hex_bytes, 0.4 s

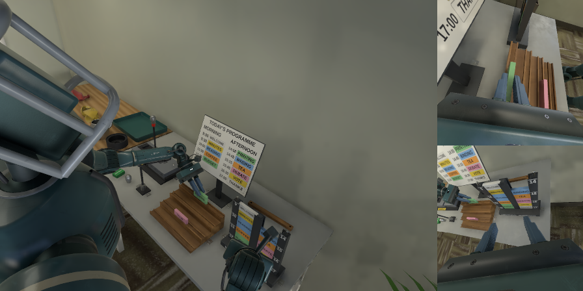R 124 617 438, 18 68 71, 89 19 -41, 56. L -31 783 841, 53 68 -52, -70 -1 -72, 13. Base. Camera 897, 3 54 84, 100 -6 0

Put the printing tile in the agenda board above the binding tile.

8008008008008008007DF8177FE7E8800800800FFF800800800
